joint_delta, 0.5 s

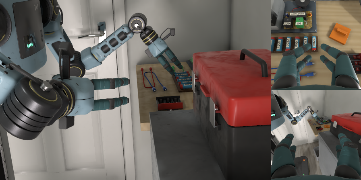R joints 9 120 -48 110 18 78 141, 343 -314 235, 18 97 -19, 98 -19 -5, 112, tips 19 -66 131, 19 66 131, -19 66 131, -19 -66 131. L joints 5 29 12 118 -152 88 -83, 515 374 98, 60 4 -80, 7 -100 0, 23, tips 19 20 131, 19 -20 131, -19 -20 131, -19 20 131. Torso joints 716. Base. Camera 498 -986 444, -10 95 -30, 99 8 -6

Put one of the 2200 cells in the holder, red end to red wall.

R500501500500500500500500 L507526490490512513527501t500500500i500500500m500500500r500500500
